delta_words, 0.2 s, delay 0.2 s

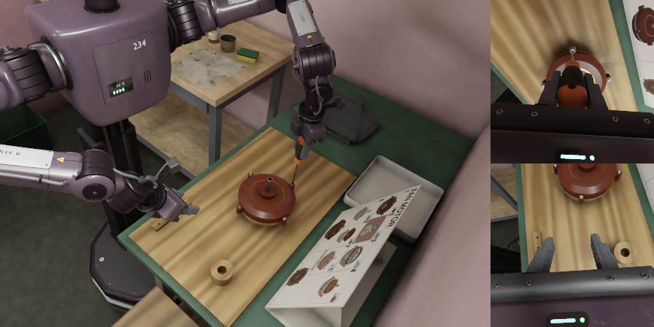R -88 713 540, 48 74 47, 70 0 -71, 52. L 218 696 736, 0 100 0, 33 0 -95, 32. Base. Camera 924, 6 72 69, 100 -8 0

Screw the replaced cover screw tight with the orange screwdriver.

R down 1 near 1 L down 5 away 1 cw 47 close 32 B500500500
